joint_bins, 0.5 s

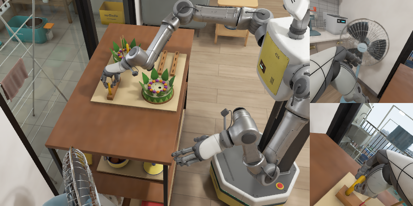R joints 86 45 -103 77 37 -42 93, 880 -196 102, 28 -2 -96, 96 -8 28, 8, tips 16 37 135, 26 62 135, 7 60 136, -10 43 70. L joints 24 24 14 137 25 -100 67, 601 341 228, 50 -53 -68, -78 -62 -9, 104, tips 9 10 133, 25 -112 135, 6 -113 135, -11 -113 131. Torso joints 690. Camera 793 961 1155, -9 -68 -73, -99 16 -3

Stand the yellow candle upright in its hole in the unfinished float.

154 159 128 176 150 122 110 12 128 128 128 128 128 128 128 128 128 128 128 128 128 128 128 128 128 128 128 255 128 128 128 128 128 128 128 128 128 128 128 128 128
